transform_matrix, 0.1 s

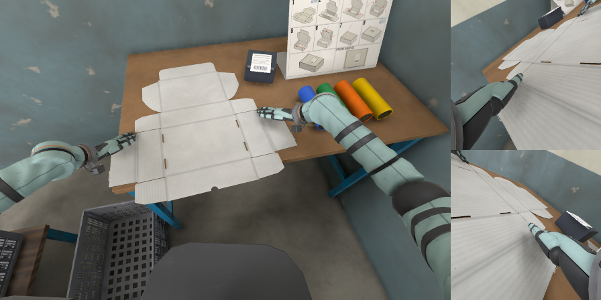R 573 -151 788, -11 22 -97, 83 55 3, 25, tips 47 87 62, 22 119 83, 4 130 84. L 437 337 788, 1 -25 -97, -100 8 -3, 25, tips 46 -87 62, 22 -119 84, 3 -130 84. Base. Head 2 50. Camera 143 3 1335, 53 2 -85, 3 -100 0
right matrix: -0.541 0.834 -0.110 0.573 0.805 0.551 0.220 -0.151 0.244 0.031 -0.969 0.788; gripper: 0.025; thumb: 0.047 0.087 0.062; index: 0.022 0.119 0.083; middle: 0.004 0.130 0.084
left matrix: -0.089 -0.996 0.012 0.437 -0.965 0.083 -0.250 0.337 0.248 -0.033 -0.968 0.788; gripper: 0.025; thumb: 0.046 -0.087 0.062; index: 0.022 -0.119 0.084; middle: 0.003 -0.130 0.084
base: 0.000 0.000 0.000
head: 0.030 0.870

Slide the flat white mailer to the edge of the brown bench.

right matrix: -0.604 0.783 -0.146 0.538 0.755 0.622 0.208 -0.169 0.254 0.015 -0.967 0.787; gripper: 0.022; thumb: 0.048 0.087 0.063; index: 0.022 0.119 0.082; middle: 0.003 0.124 0.091
left matrix: -0.234 -0.971 -0.045 0.410 -0.939 0.238 -0.248 0.343 0.252 -0.015 -0.968 0.787; gripper: 0.022; index: 0.023 -0.121 0.081; middle: 0.003 -0.124 0.090
